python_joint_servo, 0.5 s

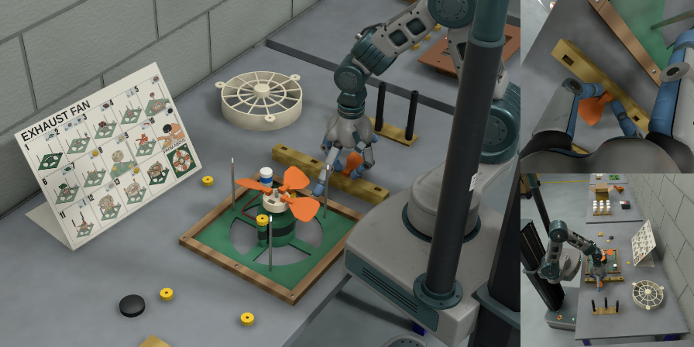R joints 83 -106 17 129 0 34 12, 359 -46 852, 0 0 -100, 98 20 0, 26, tips 0 -22 158, 124 0 138, 0 22 157, -124 0 138. Torso joints 578. Base. Camera -609 1089 2024, 58 -52 -63, -67 -74 0
arm.servo_j([1.442, -1.845, 0.298, 2.243, 0.000, 0.602, 0.205])
arm.gripper.move(0.026)
arm.move_thumb(0.000, -0.022, 0.158)
arm.move_index(0.124, 0.000, 0.138)
arm.move_middle(0.000, 0.022, 0.157)
arm.move_ring(-0.124, 0.000, 0.138)
torso.move(0.578)
base.move(0.000, 0.000, 0.000)

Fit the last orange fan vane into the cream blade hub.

arm.servo_j([1.441, -1.844, 0.307, 2.245, 0.000, 0.591, 0.206])
arm.gripper.move(0.006)
arm.move_thumb(0.000, -0.011, 0.158)
arm.move_middle(0.000, 0.013, 0.158)
